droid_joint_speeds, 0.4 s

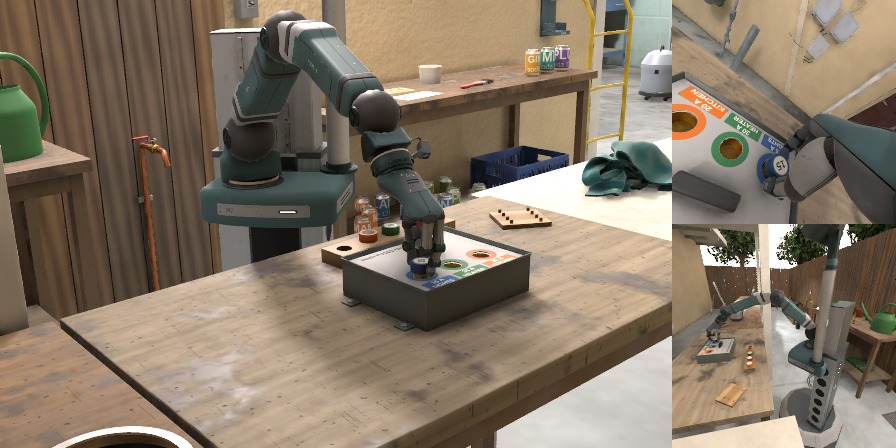R joints -37 42 70 31 -1, 618 442 80, 1 -1 -100, 78 62 0, 23, tips 15 20 125, 16 71 125, 6 45 69. Torso joints 491. Base. Camera 1771 571 511, -93 -21 -30, -21 98 -3

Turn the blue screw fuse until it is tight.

[0.00, 0.00, 0.00, 0.00, 0.00, 0.89, -0.047, 0.028, 0.001, 0.047, -0.025, 0.001, 0.000, 0.000, 0.000, 0.000, 0.000, 0.000, 0.000]
